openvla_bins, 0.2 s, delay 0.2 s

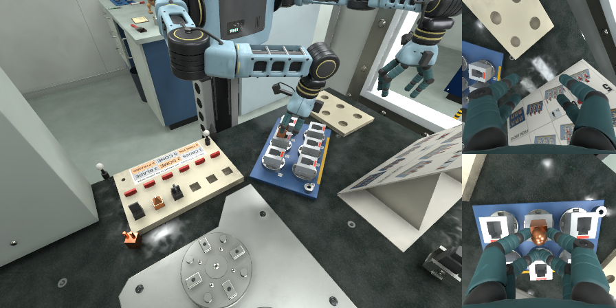R 183 -78 701, -13 63 76, 44 -65 62, 18, tips 19 -17 130, 19 17 131, -19 5 127, -19 -5 127. L 486 -188 659, 3 70 71, 99 6 -10, 60, tips 19 38 131, 19 -38 131, -19 -38 131, -19 38 131. Base. Camera 548, -2 -70 -71

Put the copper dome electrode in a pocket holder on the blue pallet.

125 128 129 121 138 119 8 128 128 128 128 128 128 128 128 128 128 128 128 128 128 128 128 128 128 136 128 128 128 128 128 128 128 128 128 128 128 128 128 128 128
